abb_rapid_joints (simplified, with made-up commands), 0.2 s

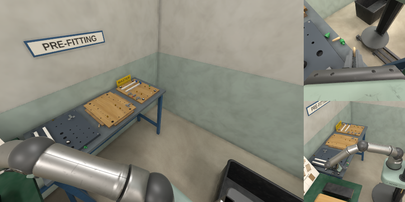R joints -29 63 -1 64 -17 99 -20, 524 188 9, -45 -59 -66, -80 61 0, 6. Torso joints 471. Base. Camera -13 84 673, 49 -60 -63, -78 -63 0
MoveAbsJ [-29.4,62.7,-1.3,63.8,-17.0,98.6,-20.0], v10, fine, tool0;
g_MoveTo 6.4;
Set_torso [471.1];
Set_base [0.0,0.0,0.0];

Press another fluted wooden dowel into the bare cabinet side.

MoveAbsJ [-24.7,53.3,-1.1,75.8,-17.1,86.7,-22.0], v300, fine, tool0;
g_MoveTo 0.0;
